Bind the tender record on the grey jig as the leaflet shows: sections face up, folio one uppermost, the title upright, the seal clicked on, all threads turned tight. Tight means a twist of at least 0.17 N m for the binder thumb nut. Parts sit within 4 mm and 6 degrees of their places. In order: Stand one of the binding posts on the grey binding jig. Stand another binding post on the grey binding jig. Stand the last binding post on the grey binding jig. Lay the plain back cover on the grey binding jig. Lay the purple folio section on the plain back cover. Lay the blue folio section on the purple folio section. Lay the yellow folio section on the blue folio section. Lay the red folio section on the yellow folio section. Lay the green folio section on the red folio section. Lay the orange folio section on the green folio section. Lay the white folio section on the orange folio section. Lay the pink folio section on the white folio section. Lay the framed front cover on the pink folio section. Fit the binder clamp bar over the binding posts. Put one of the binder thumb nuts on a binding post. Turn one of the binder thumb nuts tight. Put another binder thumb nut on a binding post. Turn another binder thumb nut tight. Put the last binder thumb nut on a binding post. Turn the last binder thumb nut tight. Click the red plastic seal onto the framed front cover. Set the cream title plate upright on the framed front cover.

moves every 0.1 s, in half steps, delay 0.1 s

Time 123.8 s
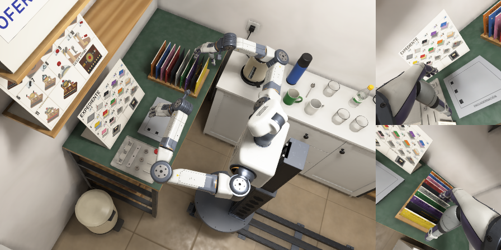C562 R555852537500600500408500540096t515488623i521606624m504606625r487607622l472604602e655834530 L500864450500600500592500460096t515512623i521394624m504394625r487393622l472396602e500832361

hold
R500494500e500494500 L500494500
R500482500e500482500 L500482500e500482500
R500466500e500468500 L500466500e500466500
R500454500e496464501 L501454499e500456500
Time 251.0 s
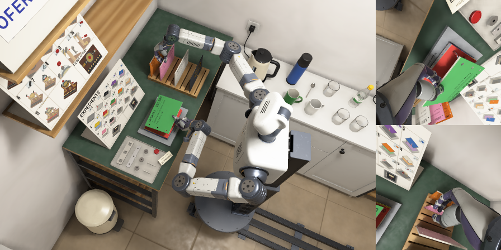C562 R495865548520596482414526545010t515535625i523559625m506559625r490540566l478539560e586823528 L516893463426508567490400501000t516460624i523446625m507447625r490457556l478458550e528863357

R476532611523486530500 L500502500500500500500
R478536594522488527500 Li496520490
R485536568516492521500
R490530540509496513500
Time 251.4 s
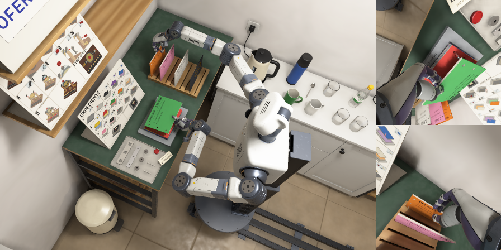C562 R490872567504600497408505539010t515535625i523559625m506559625r490540566l478539560e586826528 L516893463426508567490400501000t516460624i524446625m507447625r490457556l478458550e529863357

R495520516
R499510503 Li495518491m498521487
R500504500
hold
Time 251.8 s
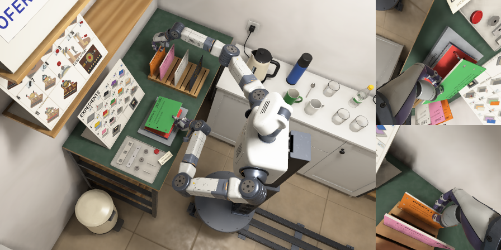C562 R489875571500600499408501538010t515535625i523559625m506559625r490540566l478539560e585828527 L516893463426508567490401501000t516460624i524446625m506447625r490457556l478458550e529863357

hold
hold
hold
hold
R498500501500498500500 L500502500499500503500
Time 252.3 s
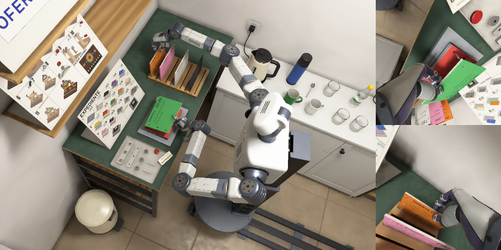C562 R489875571500600499408500539010t515535625i523559625m506559625r490540566l478539560e585828527 L516893463426508567490400501000t516460624i524446625m506447625r490457556l478458550e529863357

R495502503 L500504500496502505500
R490508503503500501500 L500506500495504507500
R489512504503500501500 L499506498496504509500
R492518502 L499508498497502506500
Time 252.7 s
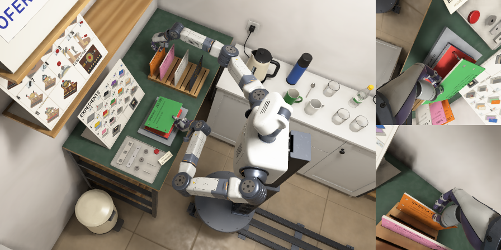C562 R487877572500600500407500538010t515535625i523559625m506559625r490540566l478539560e583829526 L516895463428507569495400504000t516460624i524446625m506447625r490457556l478458550e528863357

R494520501e491502496 L499510498
R497524504e495502496 L500516500
R499522503 L500520500t502461476i495519490
R500518500 L503522501
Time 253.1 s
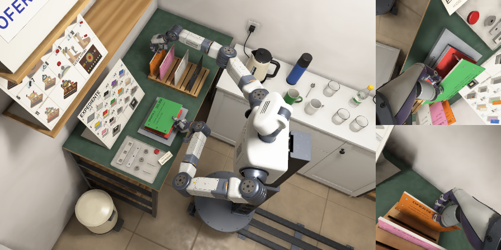C562 R487882572500600500407500538010t515535625i523559625m506559625r490540566l478539560e581830525 L515898463428507569496400505000t516460624i524446625m506447625r490457556l478458550e529864357

R499510498 L502522499
R499504498 L500520500499500498500
L498514501497500495500
R500500500 L499506503494500489500e508508502
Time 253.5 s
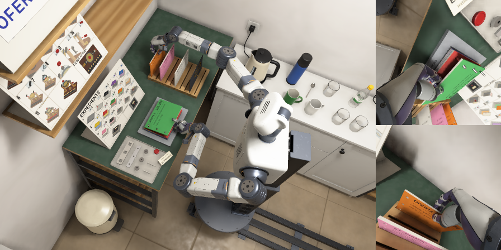C562 R486883572500600500407500538010t515534625i523559625m506559625r490540566l478539560e581830525 L516902463428508569495400506000t515460624i523446625m506447625r490457556l478458550e530865357

L496502502490498485500e512514505
L498502501486498483500
L498504501483500482500
L498502501485500485500
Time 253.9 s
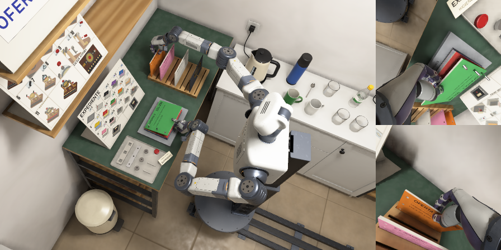C562 R486883572500600500407500538010t515534625i523559625m506559625r490540566l478539560e581830525 L515903463429524567481403515000t515460624i523447625m506447625r490457556l478458550e531865359

L498502501488500491500
L498502501493500495500
Lt502461477i496520490m498521486
hold
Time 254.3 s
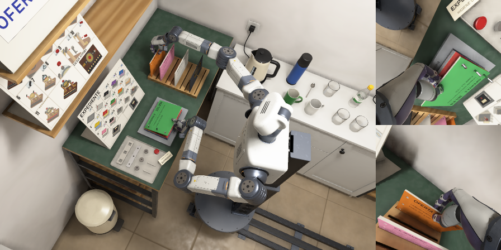C562 R486883572500600500407500538010t515534625i523559625m506559625r490540566l478539560e581830525 L515903464431531565477405521000t515460624i523446625m506447625r490457556l478458550e530864361

hold
Lt502462478i497521489
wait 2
Rt500506499i500495500m500496500 Lt500479491i498511495m499512493
Lt499500500i499500500m500501500
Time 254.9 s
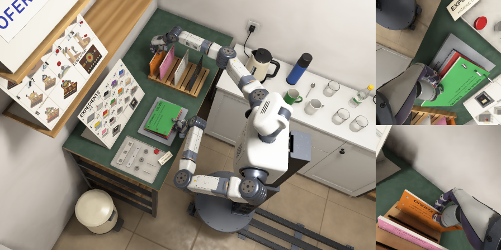C562 R486883572500600500407500538010t515535625i523559625m506559625r490540566l478539560e581830525 L515903464431531565477405521000t515460624i523446625m507447625r490457556l478458550e530864361

Rt500502500i500495500m500496500 Lt500502500i499498500m500498500
Rt500499500i500495500m500496500 Lt499503500i500496500m499496500
Ri500499500m500496500 Lt499509500i500489500m499488500r500501502l500501501
Rt501510497i499496498m500498498l501500499 Lt500519499i501484500m500478499r500504503l501502505
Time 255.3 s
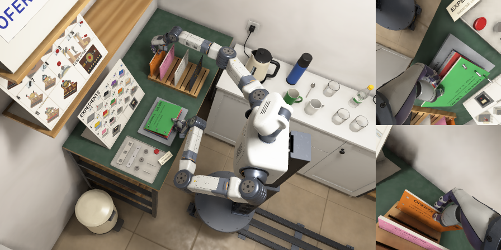C562 R487883572500600500407500538003t514536625i524554626m506554625r490540566l478539560e581830525 L515903463431531565477405521005t515465624i522443625m507447624r490457556l478458551e530864361

Rt503528489i497489495m499492495r500500498l501500498 L501502502i501486500m500474500r500501505l500501504
Rt506541478i496482491m499484490r500500497l501500497 Lt500509500i501487501m499472502r500501504l501502504
Rt507542474i495479489m498481488 Lt500501500i501488501m498473503r500499505l500501504
Rt507541475i496477488m499480488r500500497l501500497 Li502489501m498481503l501500504
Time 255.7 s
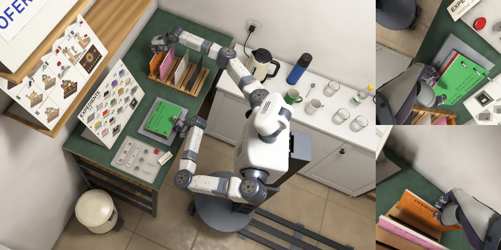C562 R487883572500600500407500538000t514540624i522554625m505554625r490540564l479539557e581830525 L516902463431531565477405521036t515481624i523432624m506428621r490459562l479461556e530863361

Rr500500497 Lt500499500i502489501m498483504r500500503
Rr500500497l500500498 L496510500i502489501r500500502l500500502
Rr500500497l500500498 L497508499i502488501m499484505
R496500502 L501508497m500485505r500501501
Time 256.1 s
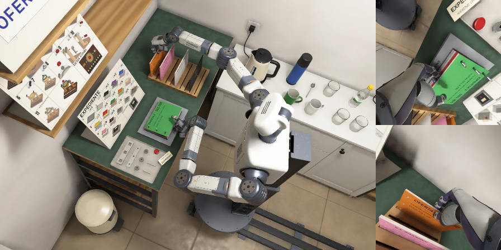C562 R487883572500600500407500538000t515540624i523553625m507554625r491540561l479539555e581830525 L516902463431531565477405521038t515480624i523429625m505425622r490459565l479461559e530863361

R498492501r500501497l500501498 L509508495i502490501m500485505
R498478501 L520508491m500487504
R499452503 L531506485m501487504
R500424500t506540475r499501499l500501499 L536498483m501490502
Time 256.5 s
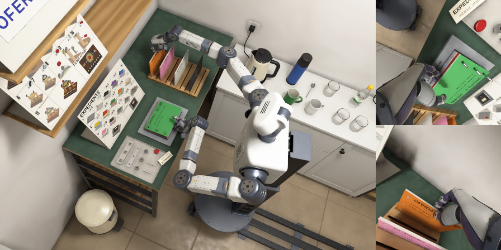C562 R486880572500600500407500538000t515540624i523553625m507554625r491540558l479540552e582830526 L519902462431531565477405521045t515480624i525425625m505416627r490460566l478461560e530863361

R502398499 L531478485i499499500m501509498
R501380497 L527460487i498506500m500514497
R504380491499500498500m498480487r500501499l500501499 L523448480505504504500i499508500m500512498
R505390477497502495500e493450499 L523440467510510510500e485494465
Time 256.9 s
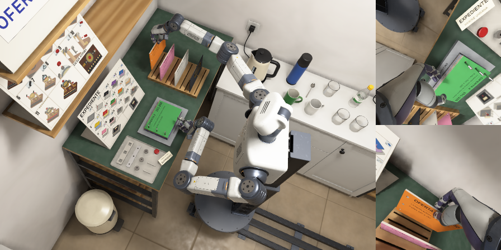C562 R487857572500600500407499538000t515540624i523554625m507554625r490541557l478541552e582822527 L525896459431531565477405521042t515480624i524423626m506423626r490460566l478461560e530864360

R511412453492506489500 L527444442519518519500
R520440423485508481500 L534456416531528528500
R527468399481510474500 L543470395538536536500
R531488385479514470500 L548482383543540541500
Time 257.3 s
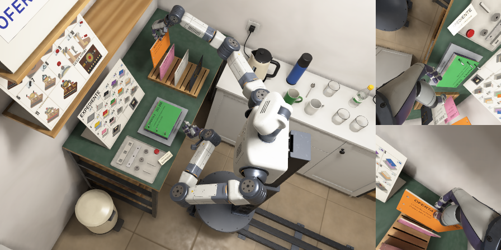C562 R491840556512599491411515542000t515540624i523554625m506554625r490542556l478542551e582814527 L533883442442502582500400502039t515480624i524427626m506426626r490460566l478461560e526863335

R534502379477514471500 L545492391542538539500
R535512381477514470500 L540498410537534534500
R534520383477514470500e494504497 L532502442527528529500
R533526382475514470500e489506497 L517502477515518519500
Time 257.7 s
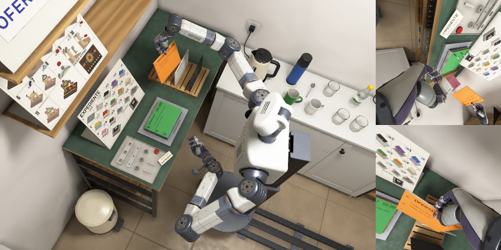C562 R500842530531591473422540547000t515540624i523554625m506554624r490542556l478542551e582815527 L543880423468468589522406474038t515480624i524427626m506426626r490460566l478461560e535862302

R533532382474514469500e491510496 L504498503507510508500
R532536383476514468500 L496496514504504503500
R533536382477514470500 L495498512
R533536382477514470500
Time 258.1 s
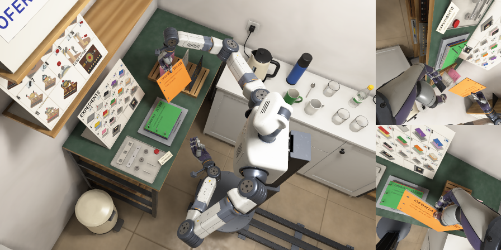C562 R508848504545577455438563546000t515540624i523554625m506554624r490542556l478542551e580818526 L543880425473463589524408469038t515480624i524427626m506426626r490460566l478461560e536862302

R534536379475514470500e484524491
R534536379475514470500e487512493
R535538381477514470500t505539476r500501500e486516492 L500500500
R534538383477514470500e483524489
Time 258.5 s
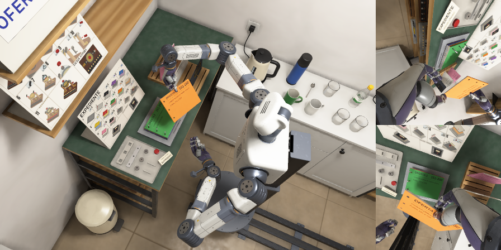C562 R515854481554560441455580541000t515540624i523554625m506554624r490542556l478542551e578821525 L543880425473463589524408469038t515480624i524427626m506426626r490460566l478461560e536862302

R533538393477512474500
R526536413481510478500
R516530441487506484500
R507522471493504492500
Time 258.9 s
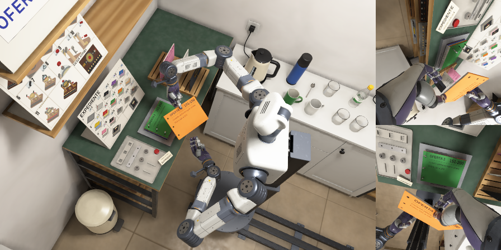C562 R521861460557542430474591532000t514540624i523553625m506554624r490543556l478542551e575826523 L543880425473463589524408469038t515480624i524427626m506426626r490460566l478461560e535862302

R503514489496502497500
hold
R502502499
hold
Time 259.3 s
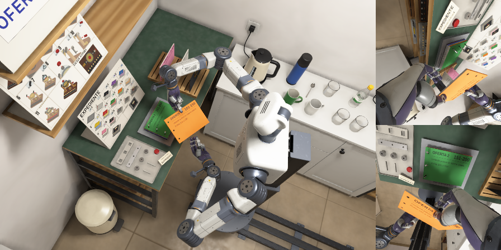C562 R522863458557539428476592531000t514540624i523553625m506554624r490543556l478542551e575828522 L543880425473463589524408469038t515480624i524427626m506426626r490460566l478461560e535862302

hold
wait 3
L499496507499500498500t500498501i500507500m500506500
L500494516
L499490523499498498500t500497500i500507499m500506499
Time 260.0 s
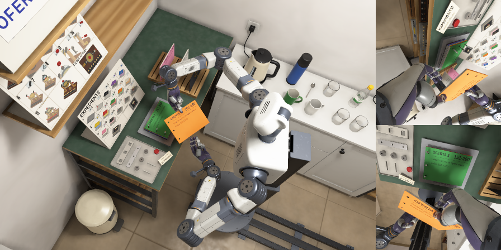C562 R522863458557539428476592531000t514540624i523553625m506554624r490543556l478542551e575828522 L543879426473464589524408470034t515479624i524430626m506430626r490460566l478461560e534862304

L496490527t500494500i500507500m500506500
L494488531m500506500
L492490527t500495500i500505500m500505500
L494492519t500494500i500507500m500506500
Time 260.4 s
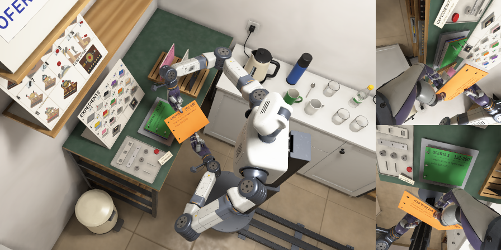C562 R522863458558539428476592531000t514540624i523553625m506554624r490543556l478542551e575828522 L542877431471464589523407470022t515474625i524438626m506436626r490460566l478461560e532863309

L497496511t500494500i500506500m500506500
L498498505t500495500i499507500m500506500
Lt500494500i499506500m500506500
Lt500494500m500506500
